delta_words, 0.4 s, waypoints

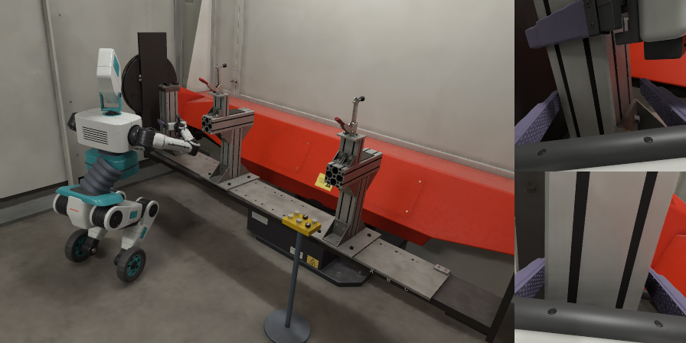R -576 822 2645, -57 1 82, 82 0 57, 128. L -561 915 2589, 28 -1 96, 96 0 -28, 128. Base. Camera 1043, 3 41 91, 100 -7 0

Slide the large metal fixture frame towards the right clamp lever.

R left 13 up 1 near 5 ccw 7 L right 6 up 1 away 18 cw 17 B500500500
